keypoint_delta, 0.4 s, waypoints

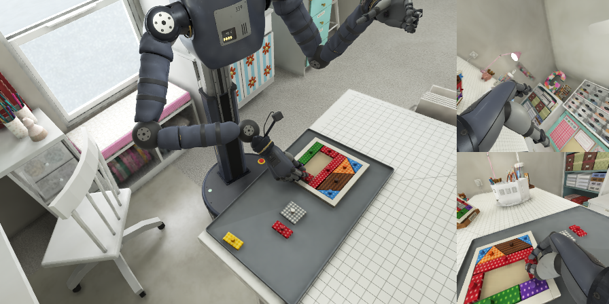R 136 755 571, 69 71 12, 16 0 -99, 0, tips 15 36 125, 16 58 126, 6 43 68, -10 41 61, -21 40 55. L 340 362 727, -66 -5 -75, -73 29 62, 96, tips 15 12 123, 21 -106 124, 4 -106 125, -13 -107 122, -28 -104 102. Camera 794, -10 74 67, 99 14 0

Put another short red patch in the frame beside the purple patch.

R500507502501500501502500492t500506499i501495498m500500501r500500500l500500500 L500500500500500500500500500
